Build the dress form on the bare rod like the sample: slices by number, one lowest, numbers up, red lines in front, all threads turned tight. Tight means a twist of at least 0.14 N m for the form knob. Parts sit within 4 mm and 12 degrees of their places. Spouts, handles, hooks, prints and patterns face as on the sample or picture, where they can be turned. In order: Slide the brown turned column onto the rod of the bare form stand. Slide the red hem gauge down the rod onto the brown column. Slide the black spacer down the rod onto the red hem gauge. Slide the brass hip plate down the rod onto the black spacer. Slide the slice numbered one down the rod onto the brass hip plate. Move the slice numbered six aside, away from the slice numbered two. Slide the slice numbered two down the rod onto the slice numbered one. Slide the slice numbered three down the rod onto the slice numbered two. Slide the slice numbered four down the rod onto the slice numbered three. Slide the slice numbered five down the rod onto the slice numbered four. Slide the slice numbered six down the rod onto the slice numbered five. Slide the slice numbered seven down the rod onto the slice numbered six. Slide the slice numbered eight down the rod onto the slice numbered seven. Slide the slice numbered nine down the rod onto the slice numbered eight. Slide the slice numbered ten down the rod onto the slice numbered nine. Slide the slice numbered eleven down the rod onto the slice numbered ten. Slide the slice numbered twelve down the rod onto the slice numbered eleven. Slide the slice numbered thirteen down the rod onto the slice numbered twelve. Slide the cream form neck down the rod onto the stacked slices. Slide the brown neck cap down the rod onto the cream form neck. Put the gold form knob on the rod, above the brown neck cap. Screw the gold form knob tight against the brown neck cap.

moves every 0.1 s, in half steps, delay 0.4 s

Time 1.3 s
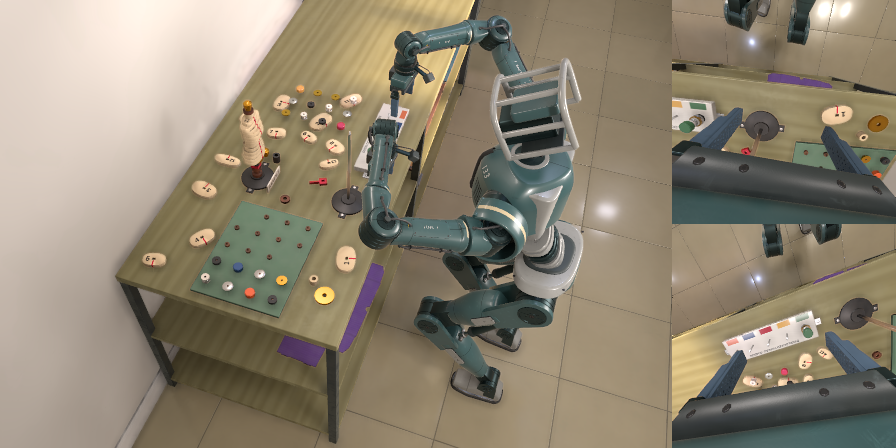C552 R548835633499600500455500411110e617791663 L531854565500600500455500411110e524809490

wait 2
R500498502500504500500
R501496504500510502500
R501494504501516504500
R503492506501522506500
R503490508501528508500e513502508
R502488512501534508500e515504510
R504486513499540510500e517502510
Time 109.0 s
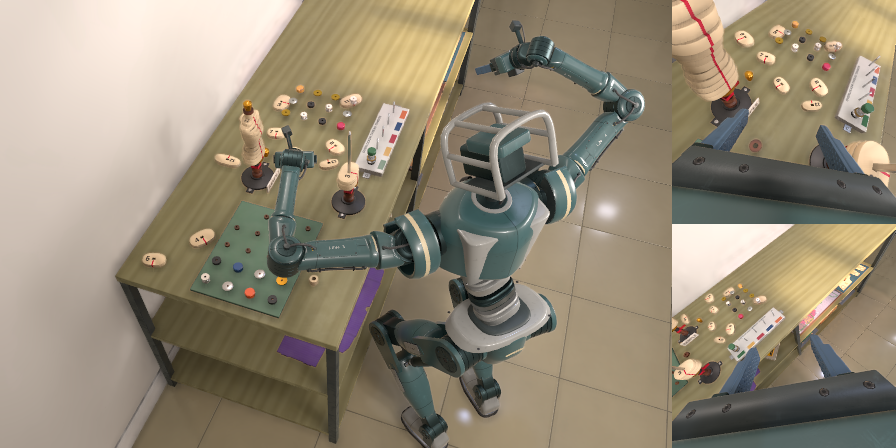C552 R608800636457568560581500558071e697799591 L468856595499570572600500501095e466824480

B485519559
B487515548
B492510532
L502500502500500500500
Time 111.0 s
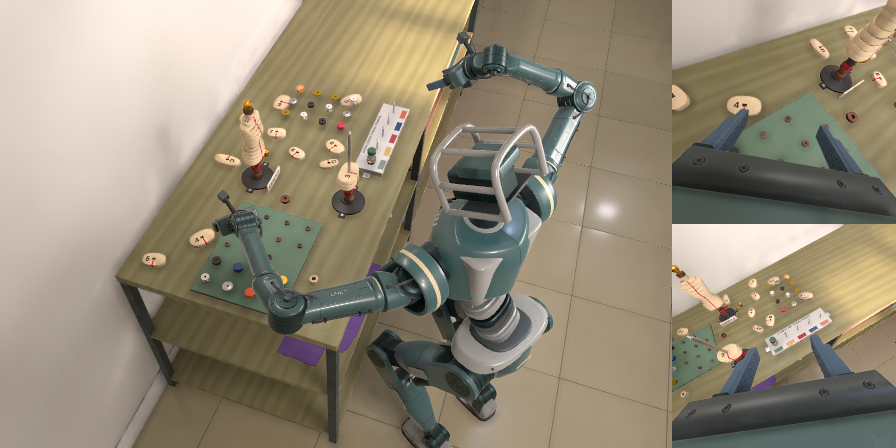C552 R569800620443568547563500577071e667799600 L419870546468570564589500545095e469824441

L457538509500494500500
L475536507
L487520504
L496508501
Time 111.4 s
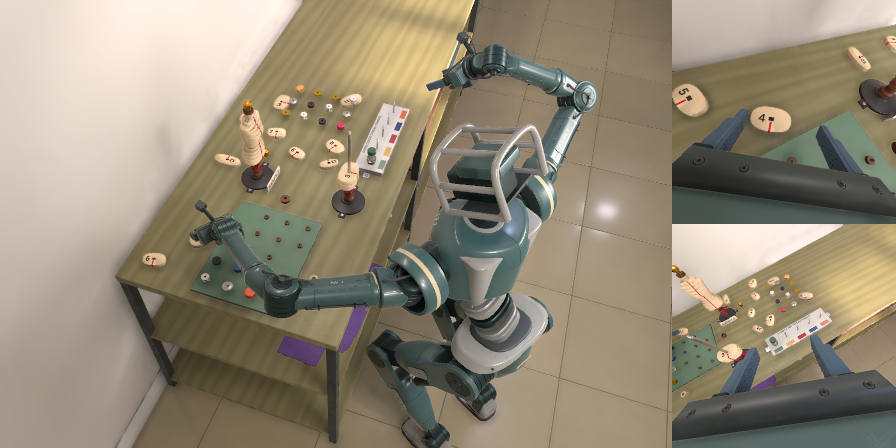C552 R569800620443568547563500577071e667799600 L401881548460570559583500556095e466826453

hold
hold
hold
L495518507
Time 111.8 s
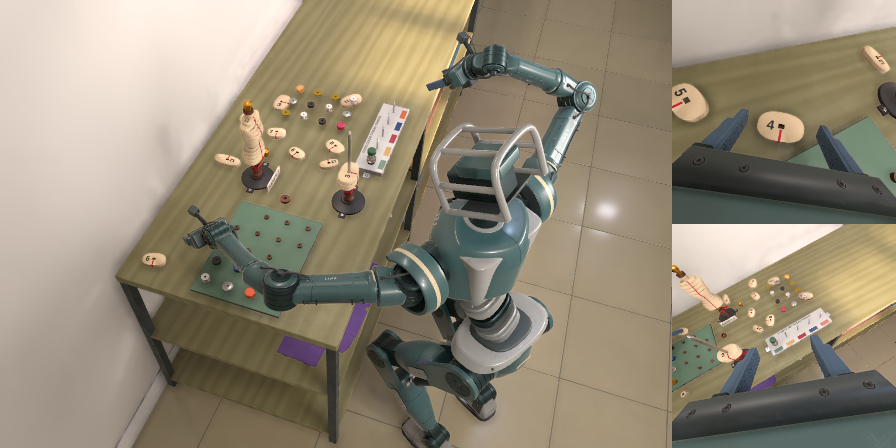C552 R569800620443568546563500577071e667799600 L396887549459570559582500557095e465829460

L492534513
L492540513
L495534509
L497528506
L498520502
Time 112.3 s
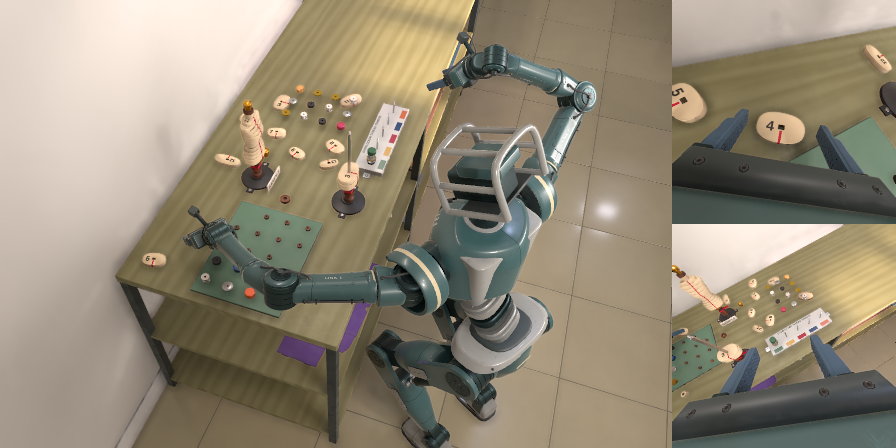C552 R570800620443568547563500577071e667799600 L396890550459570559582500557095e464830461

hold
L500502500
hold
hold
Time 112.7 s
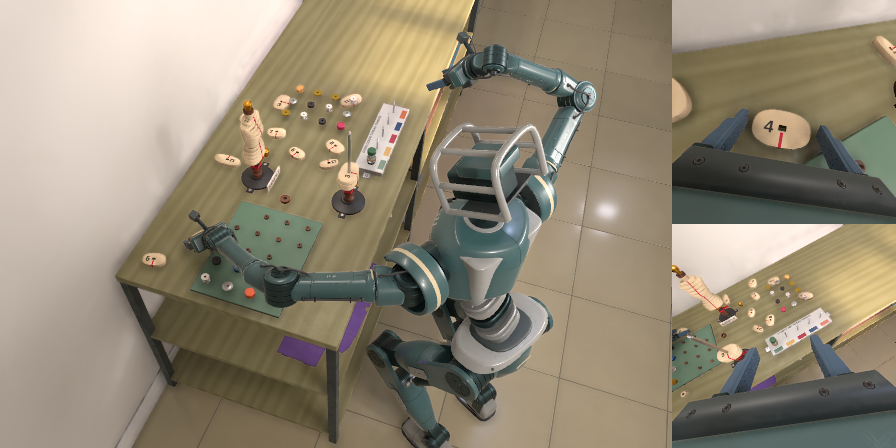C552 R569800620443568546563500577071e667799600 L395897552459570559582500557095e464834465

L500500500500500500460
L500500500500500500460
L500500500500500500460
L500500500500500500460
L500500500500500500490
L500500500500500500490
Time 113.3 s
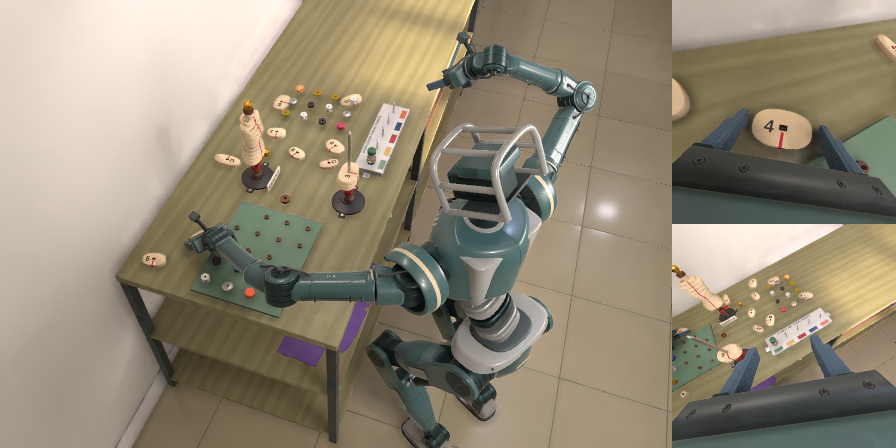C552 R569800620443568546563500577071e667799600 L394897552459570559582500557095e464835465

L500500500500500500490
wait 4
L500472500
L506442499500498500500
L530426500500496500500
L558430501500494500500
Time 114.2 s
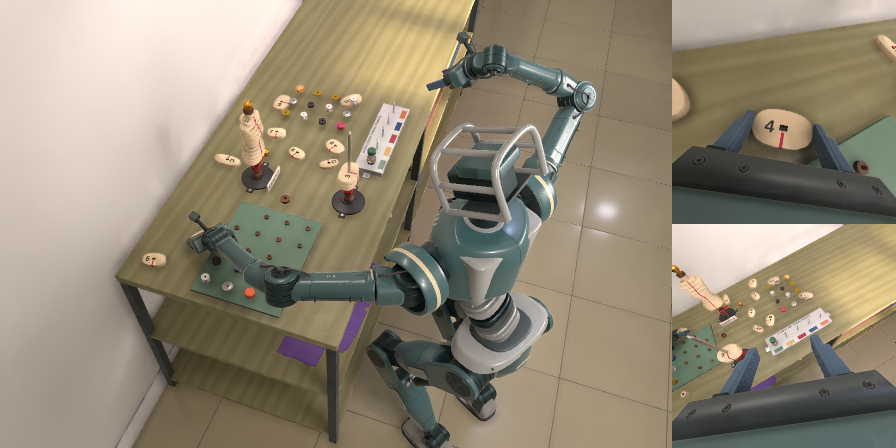C552 R569800620443568546563500577071e667799600 L394897552459570559582500557079e464835465

L580438504500490500500
L592444510500488500500e509466461
L593446516500484500500e505482480
L590446521500482498500e505478495
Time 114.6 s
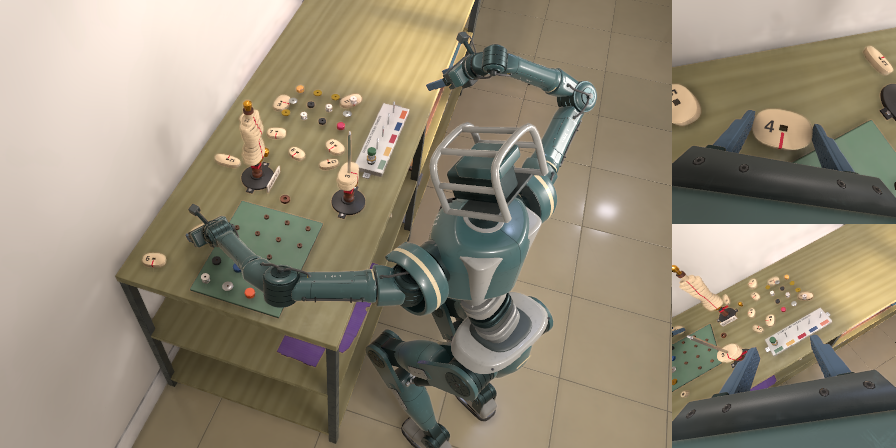C552 R569800620443568546563500577071e667799600 L397888552458569558581500559079e464829462

L589444527500482498500
L587442531500482500500
L587440533500480500500
L585440533500480500500
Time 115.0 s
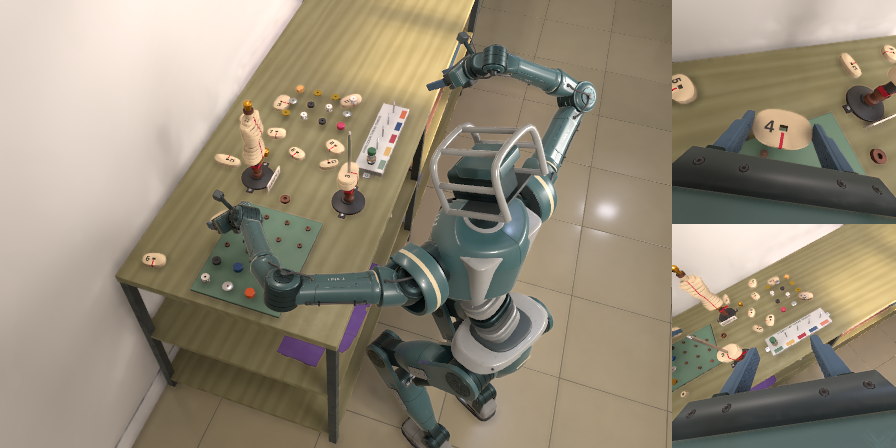C552 R569800620443568546563500577071e667799600 L415875554452569554575501566079e466821454

L582440535498480500500
L582438535498480500500e518446567
L582438535500480500500e523444570
L580438534500480500500e529448570
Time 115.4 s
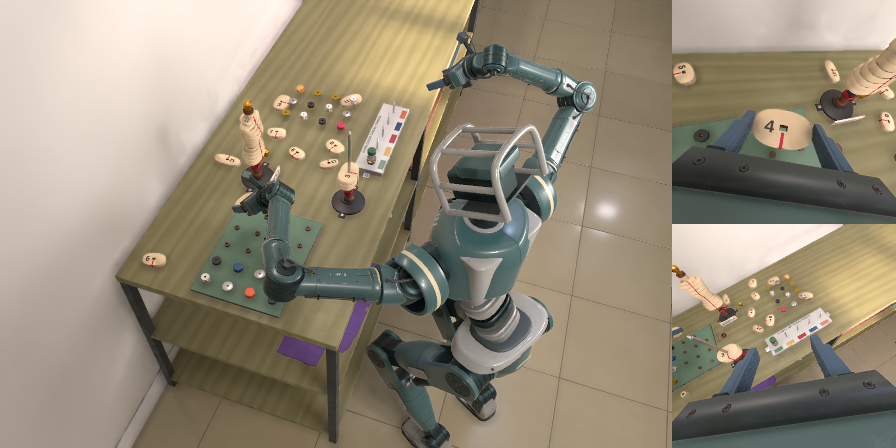C552 R569800620443568546563500577071e667800600 L433862560444568547565501576079e467815459

L582440535500482498500e535452573
L584438535500482500500e541452572
L582438535500484500500e546454570
L584440535500486500500e556450566
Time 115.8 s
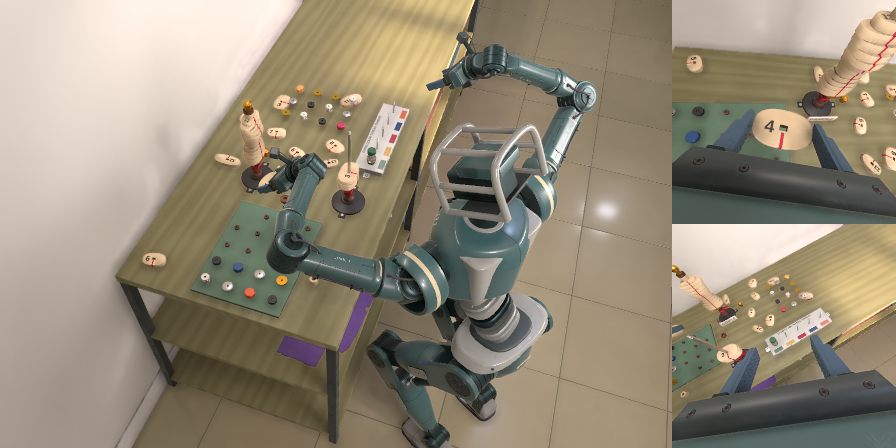C552 R569800620443568547563500577071e667799600 L451849567437568538553502585079e470804472

L587442533500488500500e563450560
L587442531500490500500
L589442531500492500500
L589446531500494500500
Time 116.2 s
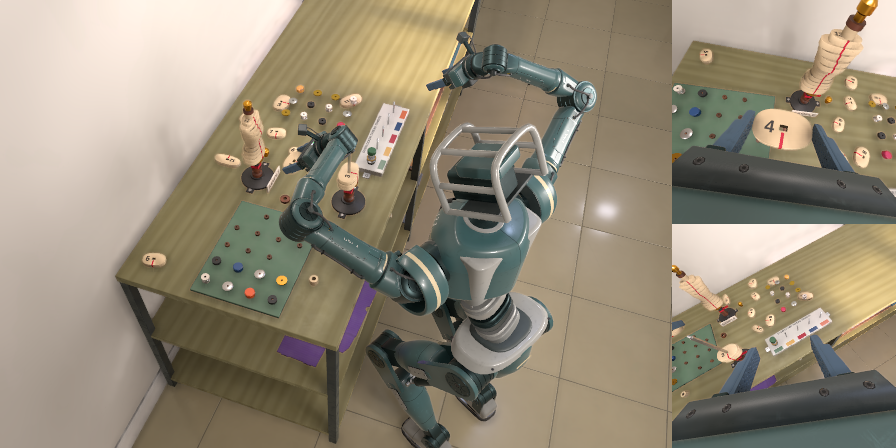C552 R569800620443568547563500577071e667799600 L468835575433568529541502591079e478794488

L585452531500496500500
L575462526
L560484520
L545504514502502500500
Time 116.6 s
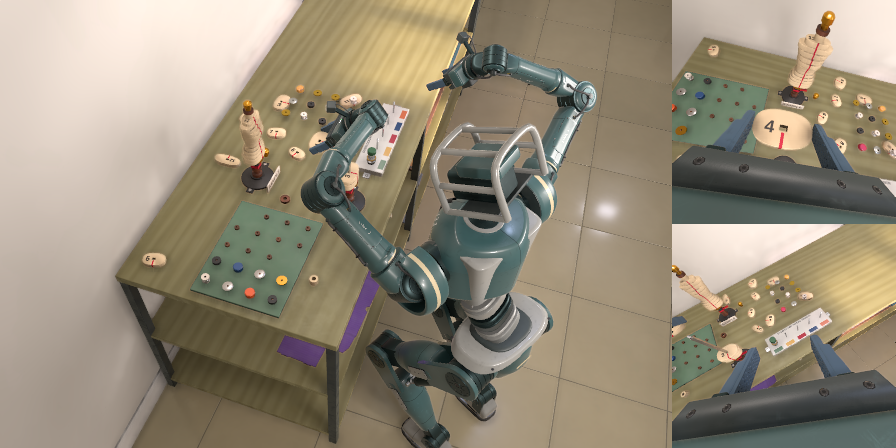C552 R569800620443568547564500577071e667799600 L487823582431568524534502594079e492785501

L523518507
L508522503
L500516500
L498508500
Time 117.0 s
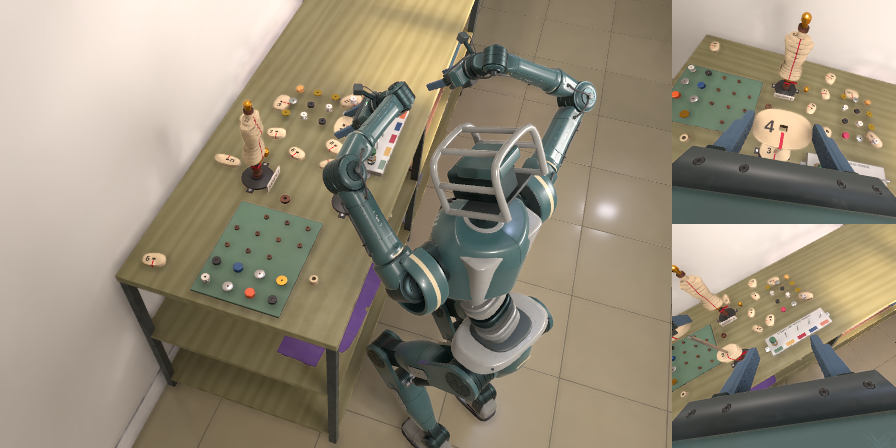C552 R570800620443568547564500577071e667799600 L503815588430568522532502595079e504781510

hold
hold
L500502500
L500506500
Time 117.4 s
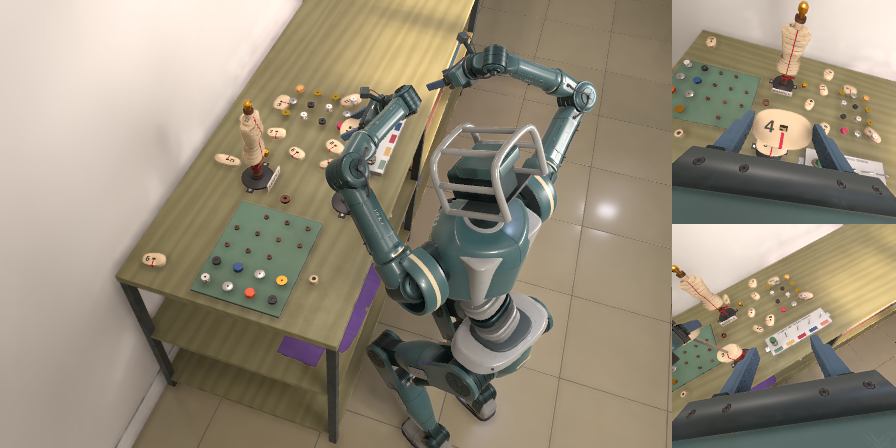C552 R569800620443568546563500577071e667799600 L506819589430568523533501594079e504782511

L498512502
L498514500
L500512500
L500510500
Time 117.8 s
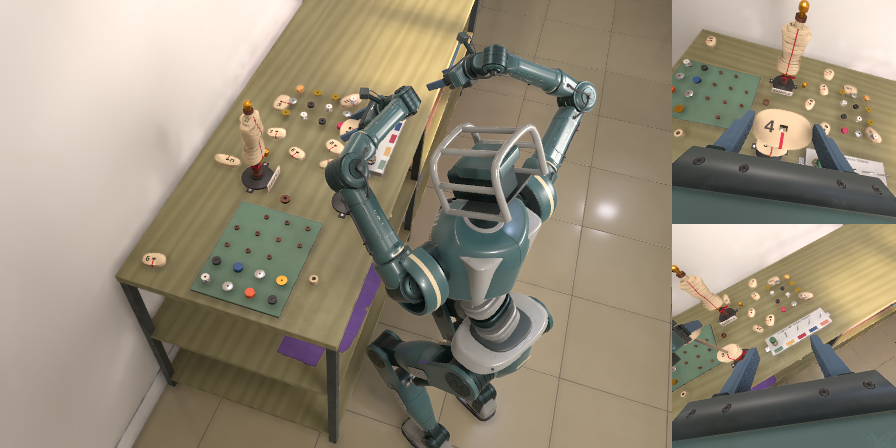C552 R569800620443568546563500577071e667799600 L506819589430568523533501594079e504783511

hold
L500502500
hold
hold
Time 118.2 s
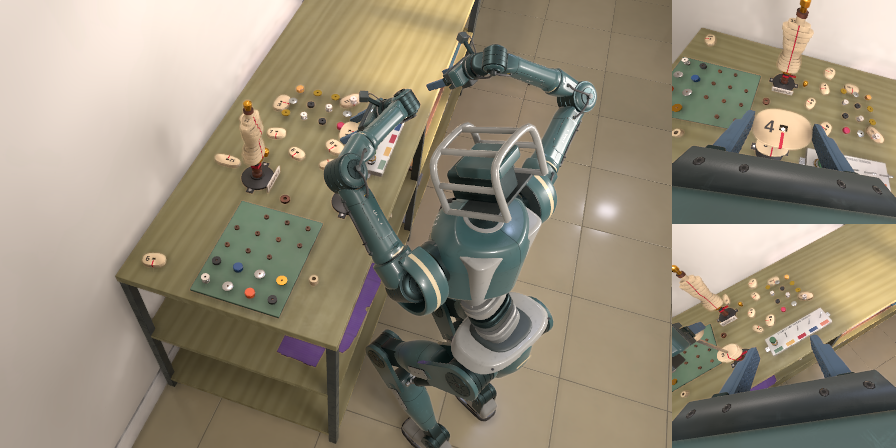C552 R569800620443568546563500577071e667799600 L506822589430568523533501595079e504783512

L500504500
L500512500
L500526500
L500542500
L500560500
L500574500
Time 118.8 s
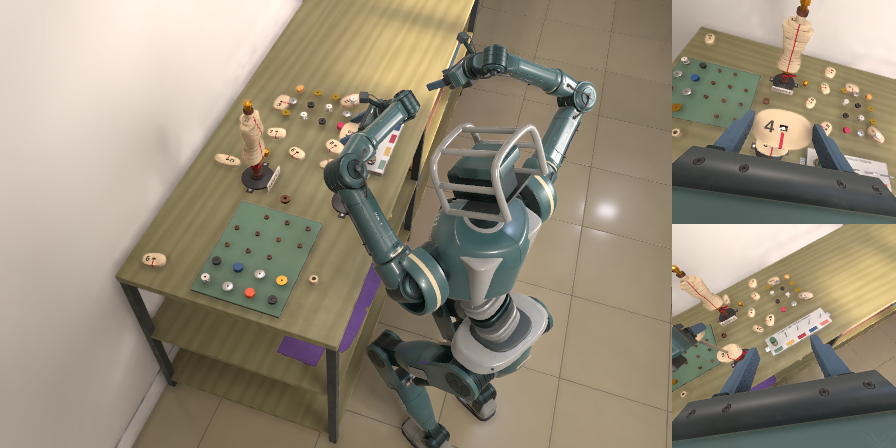C552 R569800620443568546563500577071e667799600 L506823589430568523533501594079e503784512

L500584500e490524515
L500588500498500498500
L500582500
L500572498
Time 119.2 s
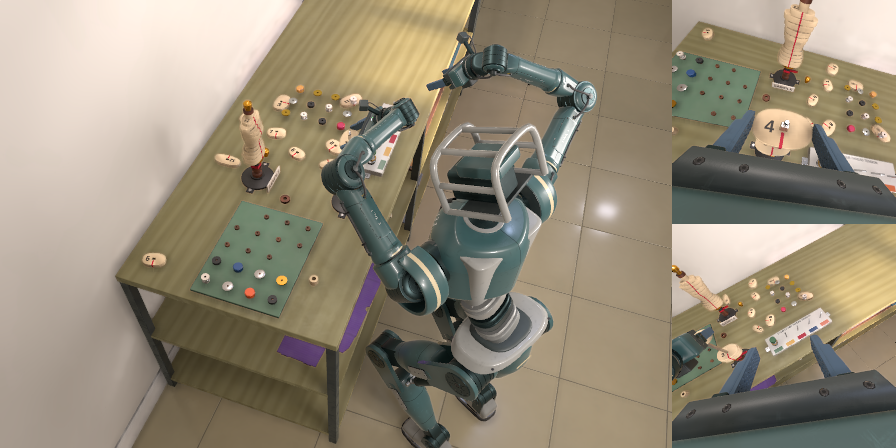C552 R569800620443568546563500577071e667799600 L506831589430568524533501594079e502787513

L500556498
L502546500
L500534500
L500522500
